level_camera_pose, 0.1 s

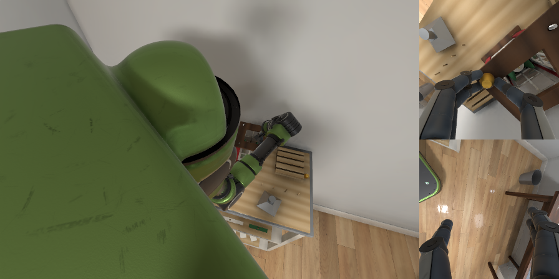R 404 887 -250, 43 90 2, 90 -43 3, 126, tips 0 -75 146, 12 74 147, -12 74 147. L 266 789 520, 1 100 -4, -45 5 89, 18, tips 0 16 144, 12 -19 147, -12 -18 146. Base. Head 68 55. Camera 998, 0 82 58, 100 0 0
R601722188543590502590457503126t500500500i500500500m500500500 L567697380501600496455505589018t500500500i500500500m500500500 B500500500 E500500

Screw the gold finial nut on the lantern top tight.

R601722187 L567697380500600497522503598003t500493497i500506499m500505499
